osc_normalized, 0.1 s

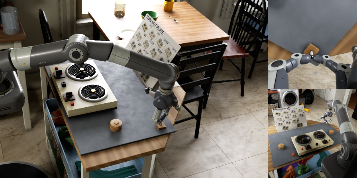R 740 -345 918, 5 3 -100, 87 48 5, 3, tips 0 -16 158, 30 114 165, 0 10 160, -30 113 167. Base. Camera -41 -1405 2050, 40 70 -59, 89 -45 8

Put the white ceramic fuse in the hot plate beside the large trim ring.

[0.000, 0.001, 0.040, 0.000, 0.000, 0.000, 1.00, 0.000, 0.000, 0.000, 0.000, -0.012, 0.005, 0.000, 0.000, 0.000, 0.000, 0.000, 0.000, 0.000, 0.000, 0.000]
